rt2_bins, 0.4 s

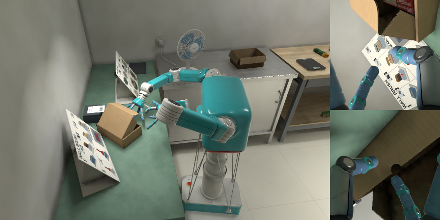R 588 -62 74, 42 68 -60, 32 51 80, 30, tips 0 -22 123, 96 0 109, 0 22 123, -96 0 108. L 436 96 214, 90 -14 -41, -43 -21 -88, 30, tips 0 21 123, 96 0 109, 0 -22 123, -96 0 109. Base. Camera 220 1138 1045, 9 -79 -60, -99 -10 -2

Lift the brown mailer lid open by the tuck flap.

0 142 150 121 128 128 128 195 128 128 128 128 128 128 128 128 128 128 128 128 128 128 128 128 128 128 196 128 128 128 128 128 128 128 128 128 128 128 128 128 128 128
